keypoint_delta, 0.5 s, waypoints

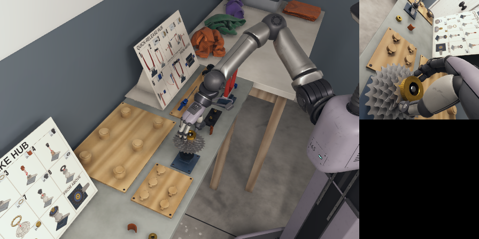R 123 852 907, 0 100 0, -72 0 -70, 48, tips 13 9 105, 20 69 105, 6 69 105, -8 34 56. Base. Camera 1816, 7 66 75, 99 -10 0

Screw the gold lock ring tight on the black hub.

R500500500440500516564501487t500500500i500500500m500499500r500500500 B500500500
